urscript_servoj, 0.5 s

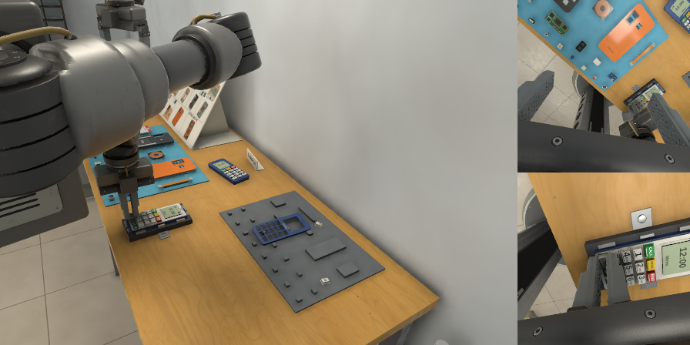R joints 93 -20 -111 119 -69 -8 -32, 259 49 892, 0 0 -100, 98 -18 0, 9. L joints 143 40 -117 134 -70 35 -157, 381 264 1173, 0 0 -100, 39 -92 0, 110. Torso joints 773. Base. Camera 48 -606 1384, 58 64 -51, 76 -65 5
servoj([1.6156, -0.3507, -1.9401, 2.0847, -1.2107, -0.1433, -0.5640]) # right
rq_move(235) # right
servoj([2.4874, 0.6982, -2.0343, 2.3332, -1.2175, 0.6045, -2.7368]) # left
rq_move(0) # left
set_torso([0.773])
set_base([0.000, 0.000, 0.0000])

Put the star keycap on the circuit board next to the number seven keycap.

servoj([1.6125, -0.3497, -1.9429, 2.0817, -1.2095, -0.1457, -0.5678]) # right
rq_move(228) # right
set_base([0.000, 0.000, 0.0001])
